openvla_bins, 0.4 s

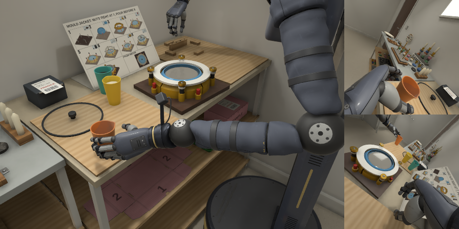R 29 -404 1344, 1 83 56, -61 45 -65, 40, tips 14 19 124, 24 74 125, 6 75 125, -10 40 66, -21 39 60. L -177 56 792, -65 -10 75, 72 -39 57, 87, tips 15 4 124, 21 -98 126, 4 -97 125, -13 -97 122, -28 -98 106. Base. Camera 1396, -1 -83 -56

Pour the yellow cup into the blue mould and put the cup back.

128 128 128 128 128 128 109 128 128 128 128 128 128 128 128 128 128 128 128 128 128 128 146 116 97 128 128 128 232 128 128 128 128 128 128 128 128 128 128 128 128 128 128 128 128 128 128
